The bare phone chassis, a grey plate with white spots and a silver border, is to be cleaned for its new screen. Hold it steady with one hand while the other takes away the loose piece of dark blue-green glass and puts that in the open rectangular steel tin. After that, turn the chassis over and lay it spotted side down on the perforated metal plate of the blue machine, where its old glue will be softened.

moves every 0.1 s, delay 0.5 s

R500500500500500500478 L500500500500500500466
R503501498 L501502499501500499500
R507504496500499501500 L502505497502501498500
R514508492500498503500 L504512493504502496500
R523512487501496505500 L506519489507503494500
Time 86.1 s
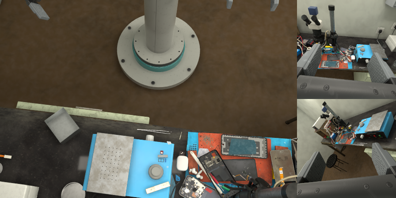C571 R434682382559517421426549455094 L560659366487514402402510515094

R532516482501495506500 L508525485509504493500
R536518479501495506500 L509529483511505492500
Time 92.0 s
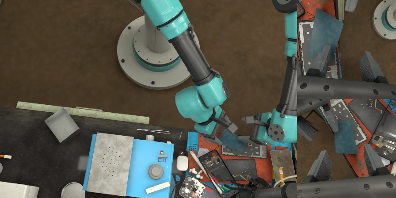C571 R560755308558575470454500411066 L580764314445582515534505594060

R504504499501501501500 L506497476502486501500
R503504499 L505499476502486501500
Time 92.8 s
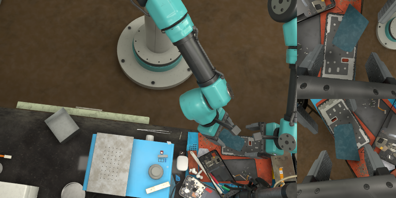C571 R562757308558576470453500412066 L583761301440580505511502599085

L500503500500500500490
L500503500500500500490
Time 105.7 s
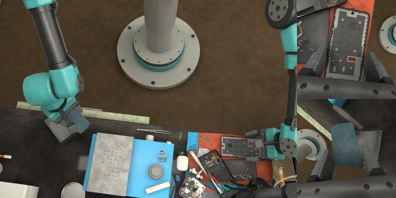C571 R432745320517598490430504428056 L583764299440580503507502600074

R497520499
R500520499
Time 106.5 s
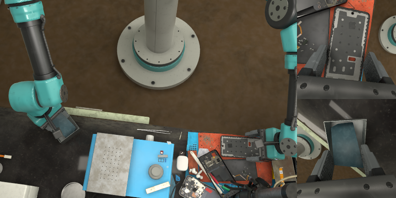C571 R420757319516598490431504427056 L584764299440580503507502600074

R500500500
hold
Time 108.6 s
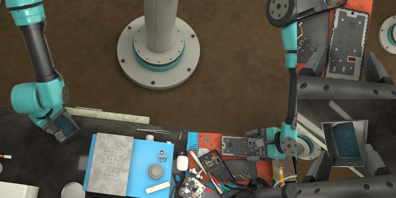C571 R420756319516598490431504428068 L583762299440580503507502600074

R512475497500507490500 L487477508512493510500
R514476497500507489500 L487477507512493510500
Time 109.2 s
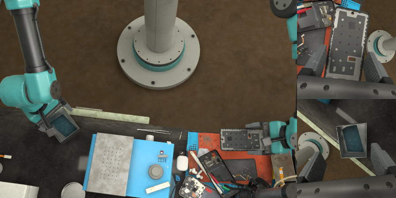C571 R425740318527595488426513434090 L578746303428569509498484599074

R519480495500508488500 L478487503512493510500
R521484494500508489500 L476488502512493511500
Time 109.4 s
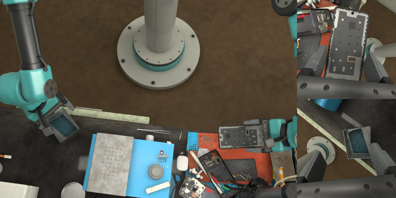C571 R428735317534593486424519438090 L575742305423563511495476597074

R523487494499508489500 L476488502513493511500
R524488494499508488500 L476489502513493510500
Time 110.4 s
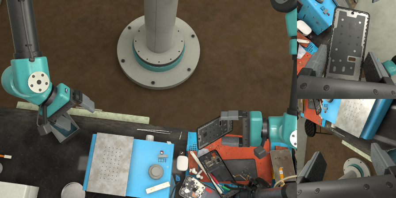C571 R451717311564571470424552461090 L550727307403522507490431572074

R525487493499508489500 L477488501512492511500
R523488493499508489500 L477489501512493510500
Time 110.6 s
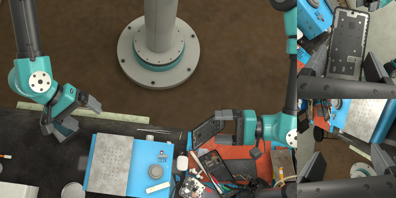C571 R457714310568565466427559466090 L544724307401513504492424564074

R523488493499508488500 L477489501512493510500
R524487493500508488500 L477489500513493510500
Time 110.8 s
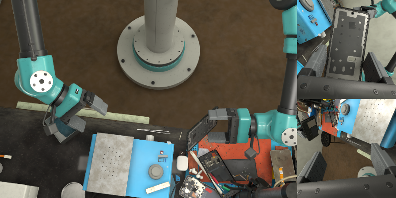C571 R462712309571558461430565470090 L539722307400506499495417556074

R524488493500507489500 L478489500513493510500
R523489493499507489500 L478489501512493510500
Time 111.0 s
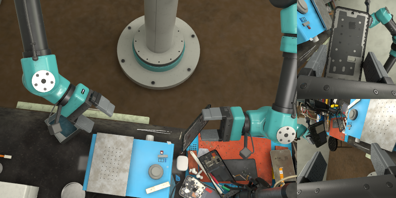C571 R468709307574552457435571474090 L534719307400497493499412548074

R523492493499508488500 L477489501512493511500
R524496493499508488500 L478490500512493510500
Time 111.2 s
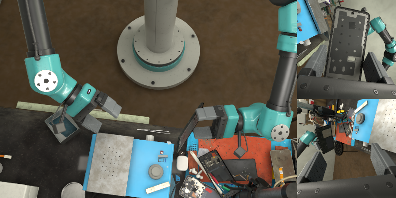C571 R473706306575545452440577478090 L529717307401491487504408540074

R525500493499508488500 L480491500511493509500
R524502492499508488500 L483492500509494508500
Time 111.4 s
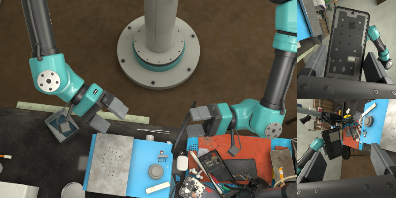C571 R478704304576539448445581481090 L524715307403485481509405531074

R521503492500507490500 L488494500507496506500
R518504494500506491500 L492496501504498504500
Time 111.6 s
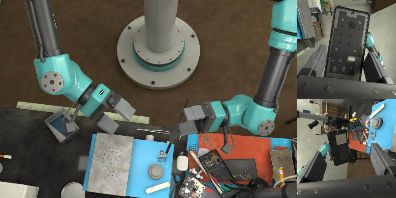C571 R483702303576532443451586484090 L519712307406479474515404523074

R512503496499505493500
R507503497500503496500
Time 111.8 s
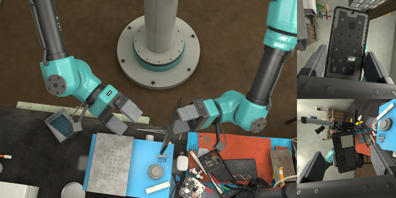C571 R489702301574525438458590486090 L514710307409475467521404516074

R503500499500501498500 L500500500500500500500
hold
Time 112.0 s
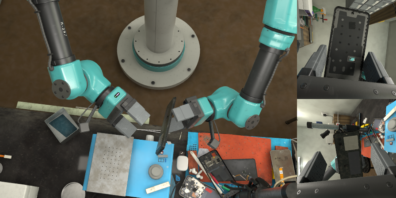C571 R494702299573519434465593489090 L512709307411472463525404511074

R500500500
hold
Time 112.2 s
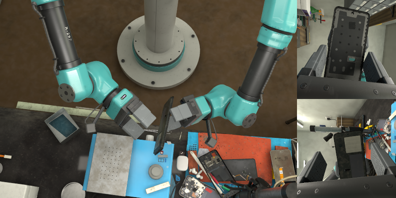C571 R497703298571515431470595490090 L511708307412471462527404510074

R501500500500500500494
R502501500
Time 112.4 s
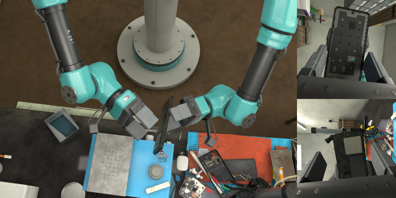C571 R498703298570514430471595490090 L511708307412471462527404510074

R504503499
R507505498500499499500
R509506497500499498500
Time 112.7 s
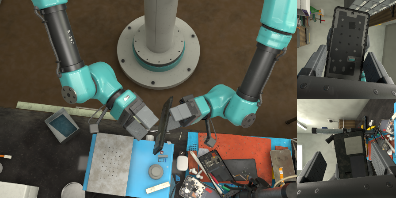C571 R498703298570514430471595490090 L511708307412471462527404510074

R509506497500499498500
R509506498
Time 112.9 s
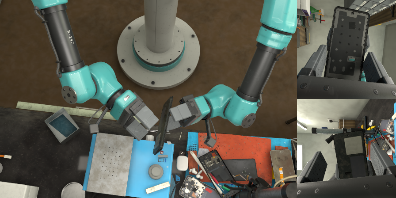C571 R498703298570514430471595490084 L511708307412471462527404510074

R509504498
R508502498
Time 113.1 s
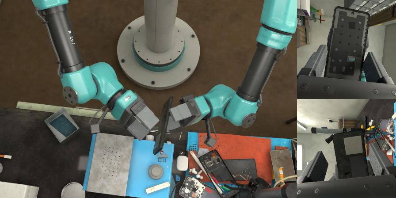C571 R499704298571514431471595490084 L511708307412471462527404510074

R506501499
R503501499
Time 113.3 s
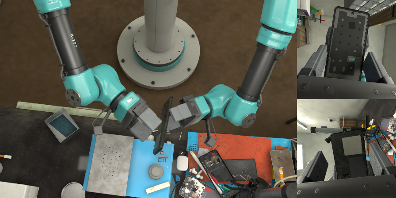C571 R501705297571513431473596490084 L511708307412471462527404510074

hold
hold
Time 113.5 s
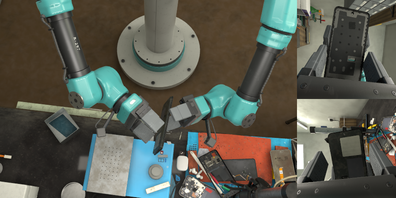C571 R503707297572512431474596490084 L511708307412471462527404510074

R500500500500500500460
R500500500500500500460
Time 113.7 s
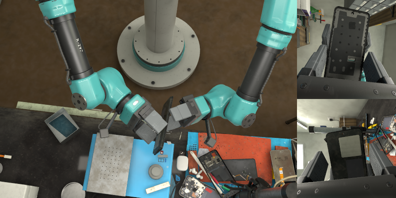C571 R505707296572512432474596490084 L511708307412471462527404510074

R500500500500500500460
R500500500500500500490
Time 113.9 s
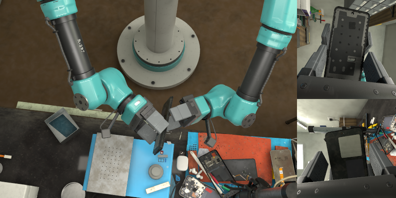C571 R505707296572512431474596490084 L511708307412471462527404510074

R500500500500500500490
R500500500500500500490
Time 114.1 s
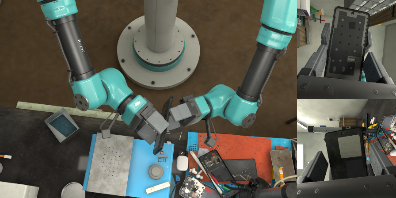C571 R505707296572512431474596490084 L511708307412471462527404510074

hold
hold
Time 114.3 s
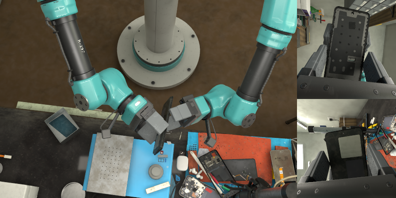C571 R505707296572512432474596490074 L511708307412472462527404510074

hold
hold
L500500500500500500516
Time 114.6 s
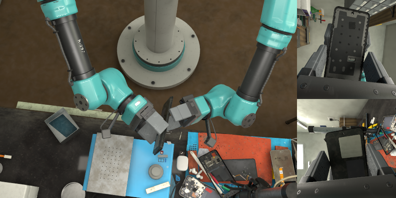C571 R505707296572512432474596490074 L511708307412472462527404510074

hold
hold
R500500500 L500500500
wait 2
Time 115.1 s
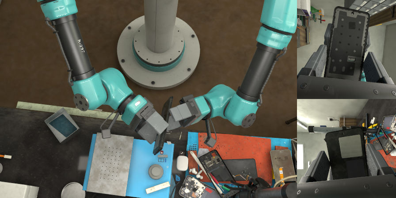C571 R505707296572512432474596490074 L511708307412472462527404510078

L501500500
R499499500 L503501499
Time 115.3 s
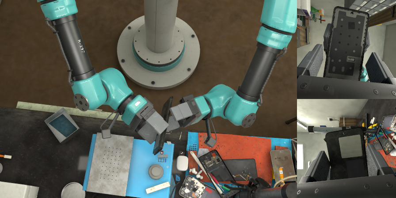C571 R505707296572512432474596490074 L511708307412472462527404510090

R497499501 L507502499
R494499501 L512504501
R491499500500501502500 L519505504
R489500498500503505500 L524507507
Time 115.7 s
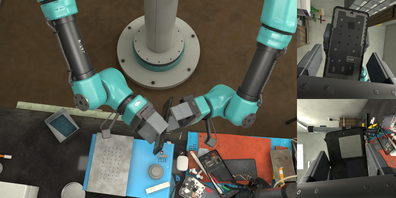C571 R505707296572512432474596490074 L511708307412472462527404510090

R487502495499506508500 L529509510
R486504492499508510500 L532510512
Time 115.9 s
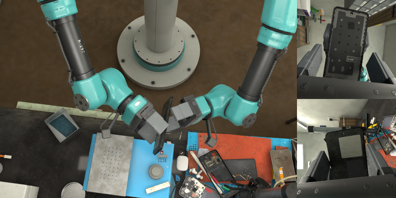C571 R505707296572512432474596490074 L512709307412472462527404510090

R486505490499508512500 L532509513
R485506489499508514500 L528509512
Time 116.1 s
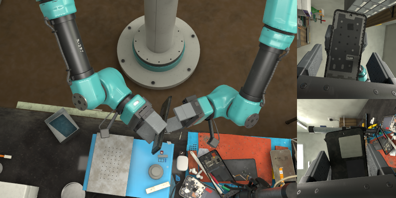C571 R504707296572513431473596490074 L515710308412472462526404510090

R486506489500508514500 L520507509
R486506489500507515500 L514505506
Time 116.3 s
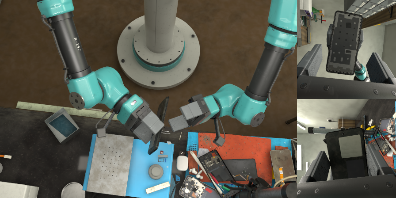C571 R501707296569516429468594490074 L520711309412472462526404510090

R485506489501507515500 L507502503
R485506489502507515500
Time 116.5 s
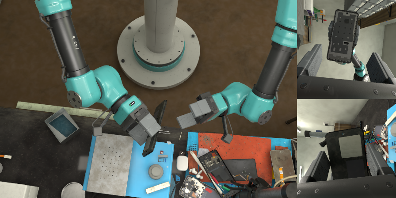C571 R498708294563520425460591491074 L528713312412472462526404510090

R485507488502506515500 L500500500
R485507488503505515500
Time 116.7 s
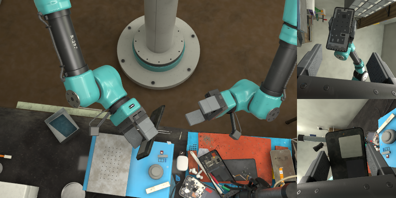C571 R495710291556526421450586493074 L533715315412472461527404510090

R483507488504505515500
R483506488504504515500
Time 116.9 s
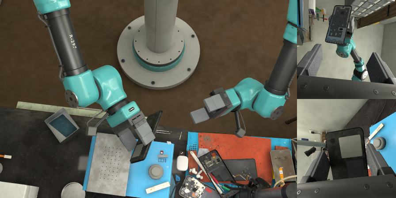C571 R492711289549532419440580496074 L536716316412472462526404510090

R483507487504503515500
R484506488505503515500
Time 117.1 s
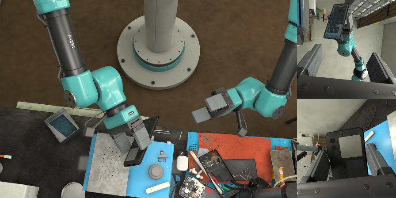C571 R488712286540538417431573500074 L536716316412472462526404510090

R484507488507503514500
R484507489507502513500
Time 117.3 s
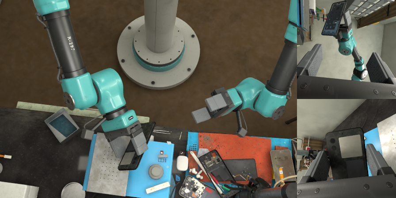C571 R485714284532545417423564505074 L536716316412472462526404510090

R485510490508501513500
R487512491509500513500
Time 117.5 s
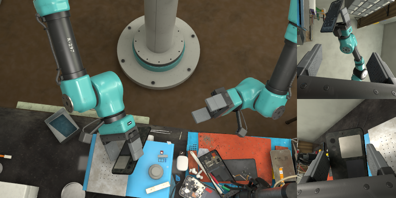C571 R481716281525550417417555508074 L536716316412472462526404510090

R489515494511499512500
R492518496512498511500
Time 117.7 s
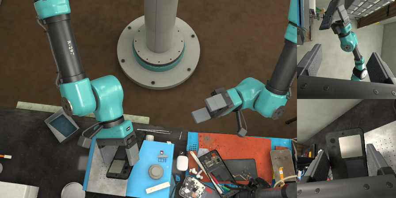C571 R478717278517556419411544512074 L536716316412472462526404510090

R493519497512497510500
R494520498512496508500
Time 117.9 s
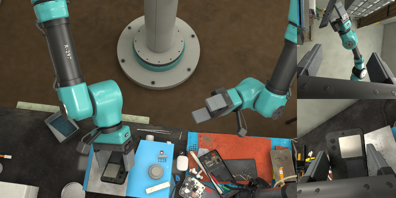C571 R474719276510562422407535515074 L536716316412472462526404510090

R495519499512496507500
R496517499511496505500
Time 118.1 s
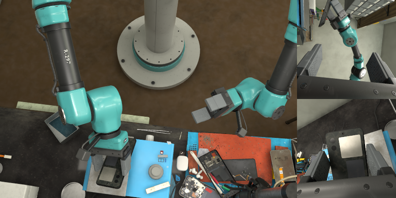C571 R472722274504568427405524517074 L536716316412472462526404510090

R497514499509496504500
R498509499506497503500
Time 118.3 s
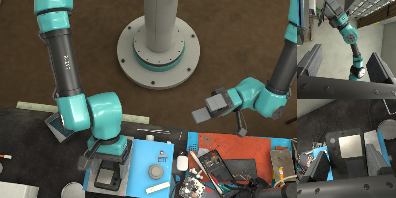C571 R470726273499575434403515517074 L536716316412472462526404510090

R500504500
hold
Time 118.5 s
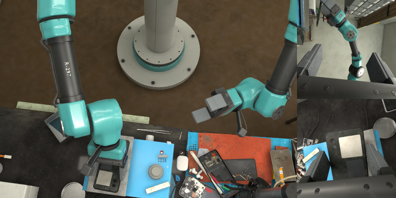C571 R469731273497581441401507515074 L536716316412472462526404510090

R500500500
hold
